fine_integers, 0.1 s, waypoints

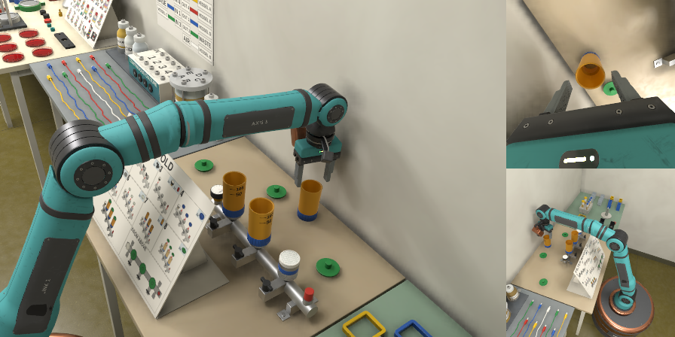R 561 -629 130, 0 0 -100, -50 87 0, 74. Base. Camera -437 -615 901, 79 12 -61, 19 -98 5
56066,-62893,12970,8137,-30337,27,7388,0,0,0

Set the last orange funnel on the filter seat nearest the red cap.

56002,-63015,8916,8131,-30337,15,7388,13,16,8
